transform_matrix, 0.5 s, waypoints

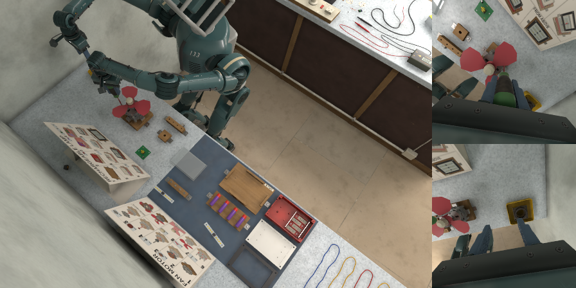R 469 -325 290, 0 1 -100, 17 -98 -1, 56. L 464 -104 248, 0 1 -100, 65 -76 -1, 29. Base. Camera 599 780 1422, -25 -31 -92, -77 64 0
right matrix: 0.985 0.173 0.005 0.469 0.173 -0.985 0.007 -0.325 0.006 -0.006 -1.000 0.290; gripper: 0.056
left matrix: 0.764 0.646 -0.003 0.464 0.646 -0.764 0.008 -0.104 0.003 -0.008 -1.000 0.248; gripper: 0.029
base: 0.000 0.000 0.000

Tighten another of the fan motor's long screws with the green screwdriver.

right matrix: 0.985 0.173 0.007 0.469 0.173 -0.985 0.008 -0.325 0.008 -0.006 -1.000 0.290
left matrix: 0.881 -0.473 -0.006 0.465 -0.473 -0.881 0.002 -0.104 -0.006 0.001 -1.000 0.246; gripper: 0.001
